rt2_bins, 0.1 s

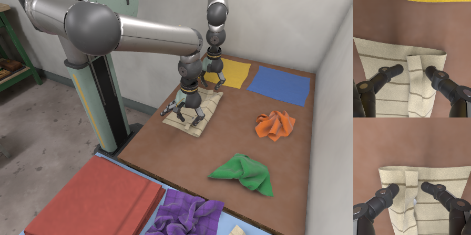R 495 -128 852, 0 -1 -100, -100 0 0, 32, tips 0 -29 145, 23 101 130, 0 21 146, -23 100 131. L 493 127 852, 0 1 -100, 100 0 0, 32, tips 0 29 145, 23 -99 133, 0 -21 146, -23 -101 131. Base. Camera 726 -655 1429, -34 63 -70, 89 45 -2

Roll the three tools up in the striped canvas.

0 129 128 127 128 128 128 185 128 128 128 128 128 128 128 128 128 128 128 128 129 129 127 128 128 128 188 128 128 128 128 128 128 128 128 128 128 128 128 128 128 128
